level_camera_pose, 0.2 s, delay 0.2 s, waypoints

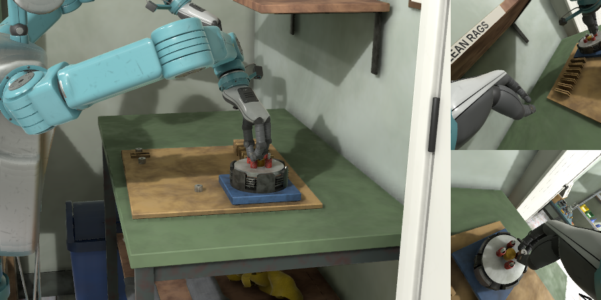R 64 458 1481, 0 100 0, 48 0 -88, 7, tips 15 36 124, 24 57 125, 7 59 125. L -37 327 1902, 17 98 -5, -95 18 27, 1, tips 16 -35 124, 16 -59 125, 7 -43 74. Base. Camera 561, 0 29 96, 100 -1 0
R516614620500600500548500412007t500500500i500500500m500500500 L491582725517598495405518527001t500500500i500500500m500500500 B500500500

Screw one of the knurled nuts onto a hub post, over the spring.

R516614620500600500548500412000t504520492i498491496m499490496 Lt500501501
